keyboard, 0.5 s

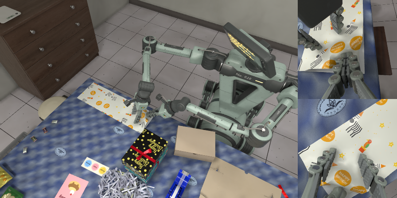R -70 950 605, -25 97 -6, -24 0 97, 50. L 8 951 619, -66 72 23, 33 0 95, 0. Camera 972, 0 79 61, 100 -1 0

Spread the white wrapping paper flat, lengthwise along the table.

R> x1 L> a7
